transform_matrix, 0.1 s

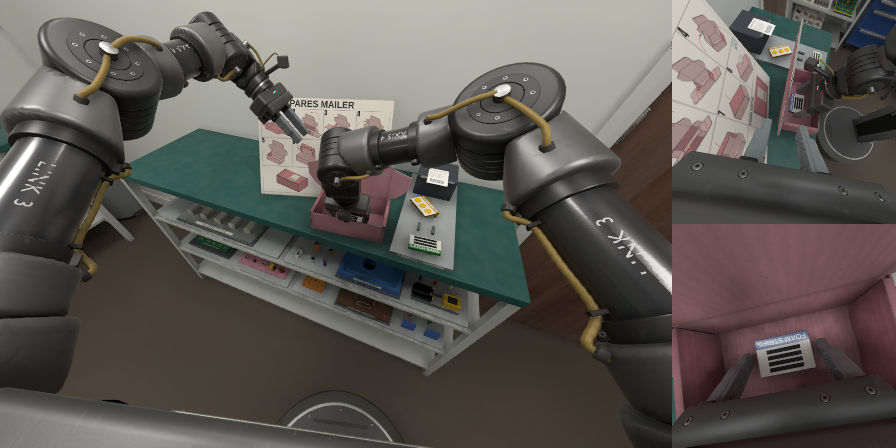R 619 19 21, 44 -8 -90, -17 -98 0, 89. L 700 165 229, -11 -66 -74, -98 18 -2, 35. Base. Head 6 46. Camera 131 9 485, 70 7 -71, 11 -99 0
right matrix: 0.883 -0.173 0.437 0.619 -0.154 -0.985 -0.079 0.019 0.444 0.003 -0.896 0.021; gripper: 0.089
left matrix: -0.144 -0.984 -0.108 0.700 -0.728 0.179 -0.662 0.165 0.670 -0.016 -0.742 0.229; gripper: 0.035
base: 0.000 0.000 0.000
head: 0.107 0.796

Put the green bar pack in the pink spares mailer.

right matrix: 0.883 -0.174 0.437 0.619 -0.155 -0.985 -0.079 0.019 0.444 0.002 -0.896 0.028
left matrix: -0.144 -0.984 -0.108 0.700 -0.728 0.179 -0.661 0.165 0.670 -0.017 -0.742 0.228
